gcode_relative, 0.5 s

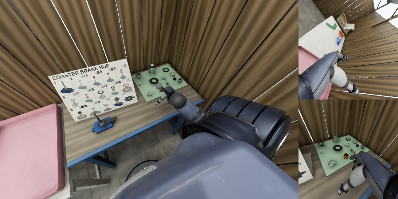R 403 -352 961, 45 22 -86, 45 -89 1, 71, tips 15 -12 123, 15 105 124, 6 43 74, -10 40 66, -21 39 60. L 476 444 1339, 100 1 7, -2 -92 40, 96, tips 15 12 123, 21 -106 124, 4 -106 125, -13 -107 122, -28 -104 102. Base. Head -36 55. Camera 108 -43 1518, 47 -34 -82, -59 -80 0

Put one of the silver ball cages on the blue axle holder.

T1 G91 G1 X56.5 Y-9.3 Z-29.1 A0.0 B0.0 C0.0 S40.3
T1 M100 (thumb) 0.4 20.7 -6.6
T1 M100 (index) 0.1 -22.3 -10.9
